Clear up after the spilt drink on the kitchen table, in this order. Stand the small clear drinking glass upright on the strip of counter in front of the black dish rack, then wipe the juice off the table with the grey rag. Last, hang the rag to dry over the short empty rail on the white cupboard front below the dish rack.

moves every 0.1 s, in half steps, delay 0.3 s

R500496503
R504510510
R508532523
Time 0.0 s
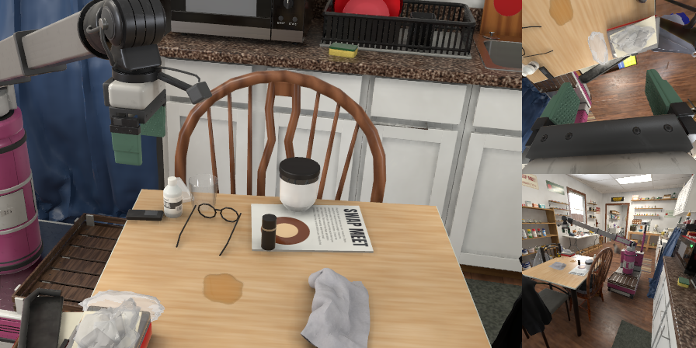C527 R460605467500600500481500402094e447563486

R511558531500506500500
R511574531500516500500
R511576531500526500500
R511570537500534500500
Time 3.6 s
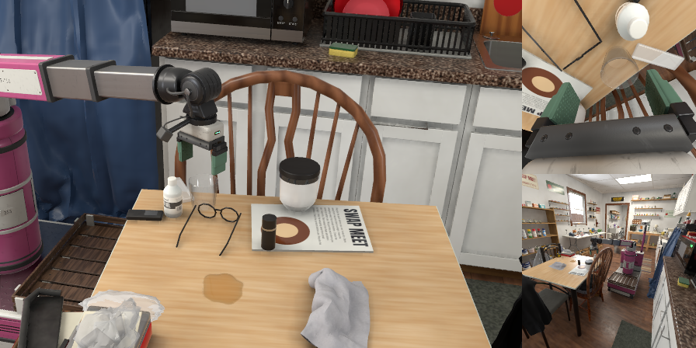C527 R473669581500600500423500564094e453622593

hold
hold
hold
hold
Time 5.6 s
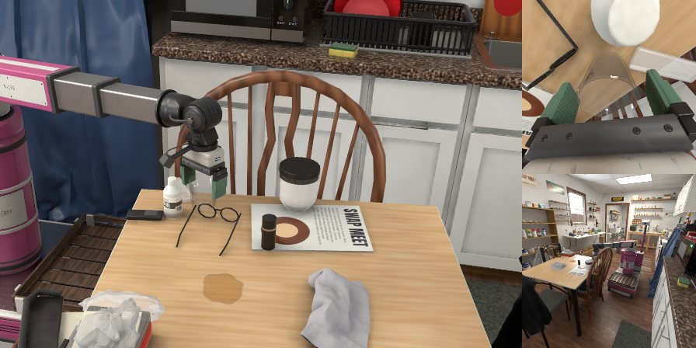C527 R474688586500600500425500566094e453640599

R501498501500500500460
R501498501500500500460
R500498500500500500460
R500498500500500500460
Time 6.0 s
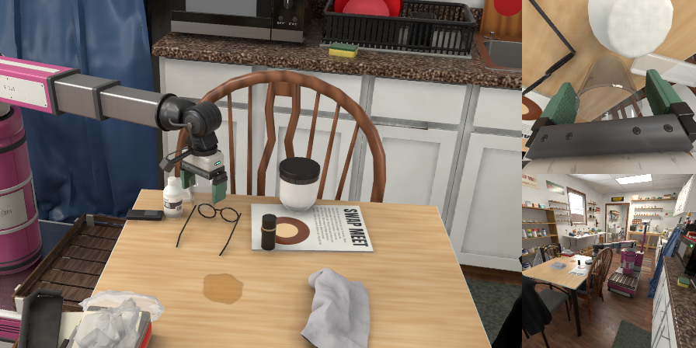C527 R473690586500600500425500566094e452642600

R500498500500500500490
R500498500500500500490
R500498500500500500490
hold
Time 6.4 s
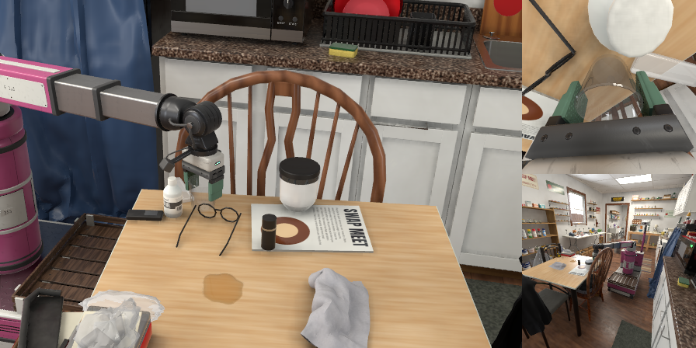C527 R473690586500600500425500566070e452642599

hold
hold
R501486501
R501462501
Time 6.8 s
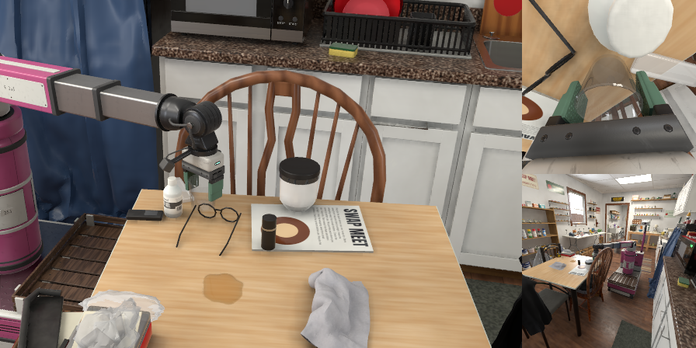C527 R473690586500600500425500566070e452642599

R500446500
R500442500
R500458500
R501478501
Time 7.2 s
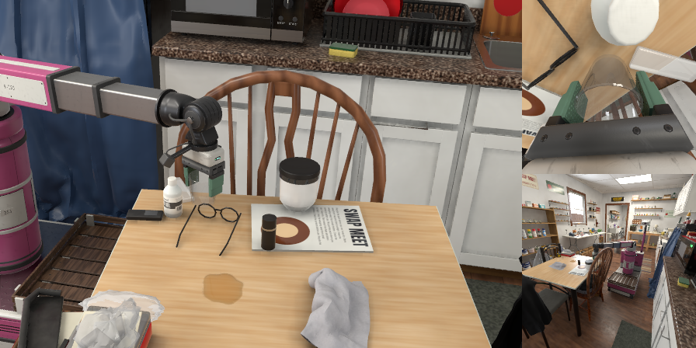C527 R474686586500600500425501566070e453640600

hold
hold
hold
R501472504
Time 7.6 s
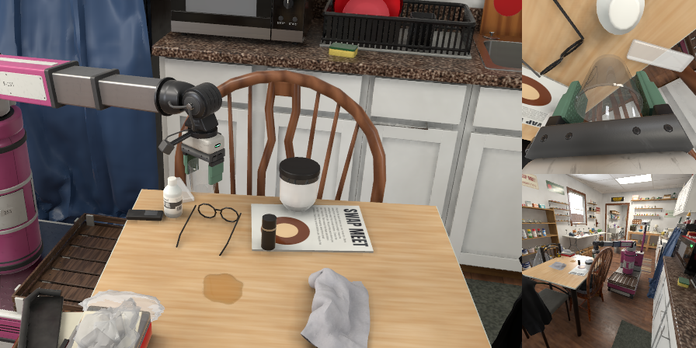C527 R474679586500600500425500566070e453632599

R504444510
R510414518
R514400525500498500500
R518394535500494500500
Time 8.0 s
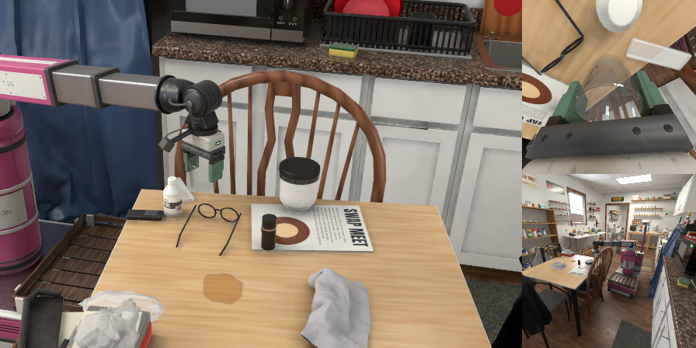C527 R474676586500600500425500566070e453631600

R523396545500490500500
R528400554500484500500
R530404558500478500500
R534410562500476500500
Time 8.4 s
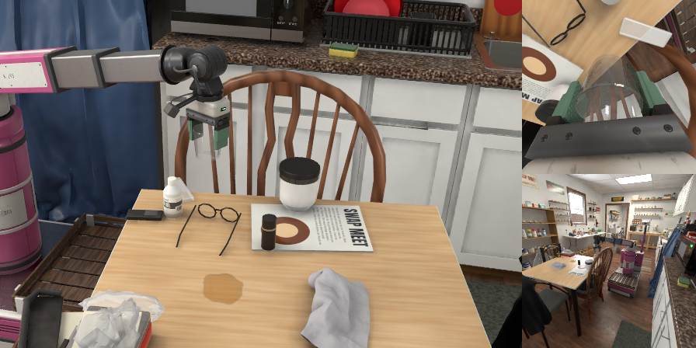C527 R477656592500600500423500564070e455614604

R535414567500476500500
R539418571501476501500
R541422572501476501500
R544426578500476500500
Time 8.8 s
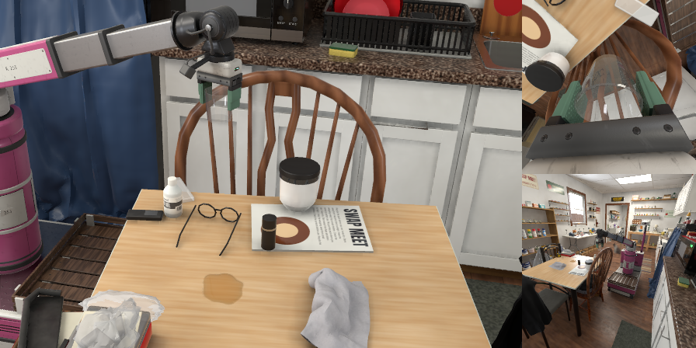C527 R483637605500600499414501552070e461597614

R545430579501478499500
R548436582501478499500
R551442585500476500500
R554448588500476500500
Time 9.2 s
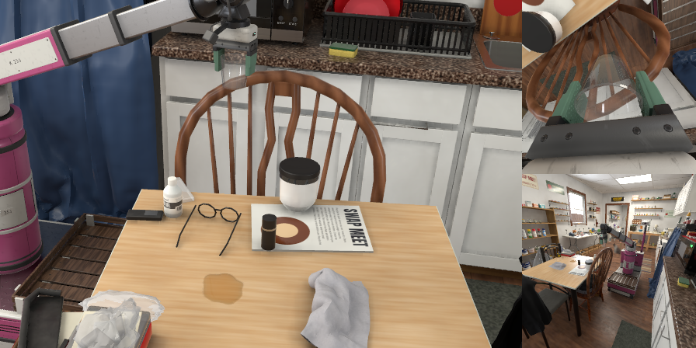C527 R492621620500600499407500536070e469582627

R555458589500476500500
R559470591500476500500
R562480593500476500500
R565494593501476499500
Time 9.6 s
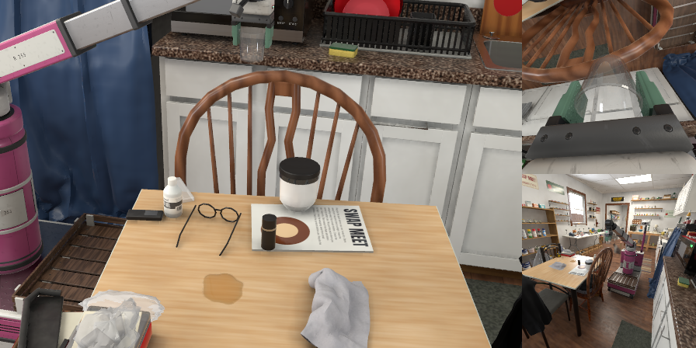C527 R503610638500600500402500520070e479571643

R563506592501476499500
R563518589500476500500
R565526588501476501500
R565532588501476501500
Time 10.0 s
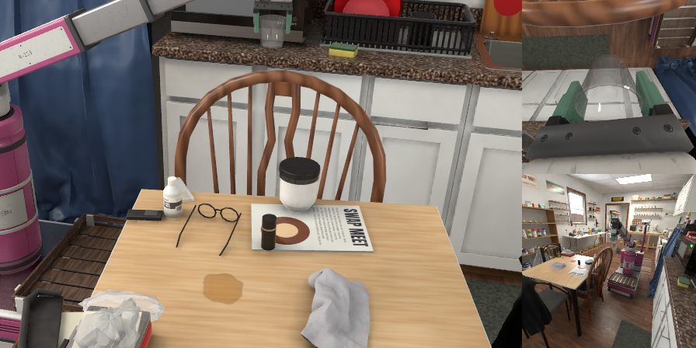C527 R515607657501600500400501502070e491567660

R563534586500476500500
R562538585500476500500
R562540585501478499500
R562536585501478499500
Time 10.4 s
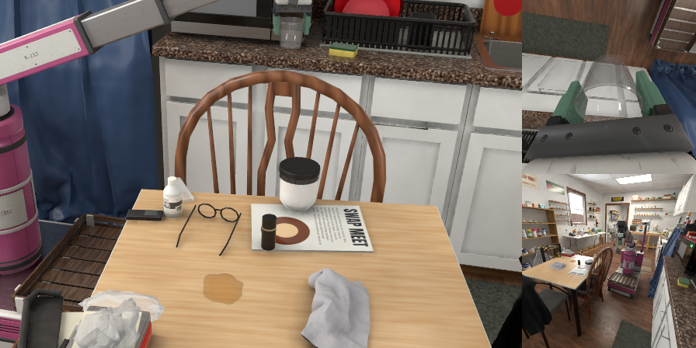C527 R529613676500600500401500485070e504572676

R561536586500476500500
R561534589500476500500
R561532589500476500500
R561530589501476499500
